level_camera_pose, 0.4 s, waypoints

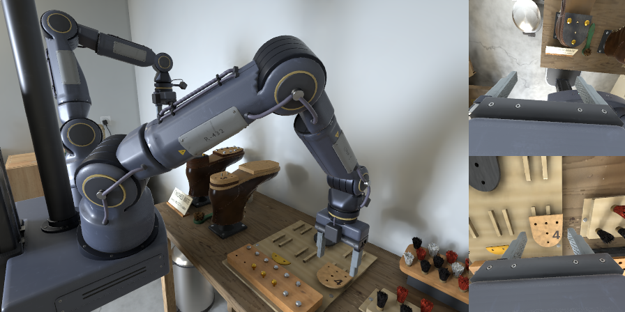R 255 420 526, 0 100 0, 62 0 -78, 77. L -269 133 977, 0 100 0, 63 0 -78, 110. Base. Camera 473, 0 27 96, 100 0 0
R564605382500600500562500422077 L433533494500600500563500422110 B500500500

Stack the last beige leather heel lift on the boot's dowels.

R564613382
